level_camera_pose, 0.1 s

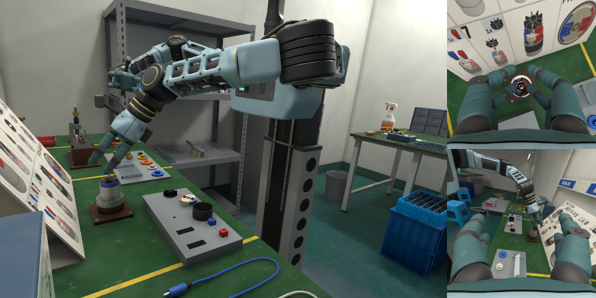R -308 35 879, 53 7 -84, -82 -20 -53, 112, tips 19 -66 131, 19 66 131, -19 66 131, -19 -66 131. L -261 197 547, -57 81 -13, -23 0 97, 16, tips 19 16 131, 19 -16 131, -19 -16 131, -19 16 131. Base. Camera 323, 2 26 96, 100 -6 0
R423509470553507416418480447112t500500500i500500500m500500500r500500500 L435549387443581487477500597016t500500500i500500500m500500500r500500500 B500500500

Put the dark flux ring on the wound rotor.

L436549387443581488478500598032t500512500i500487500m500488500r500512500
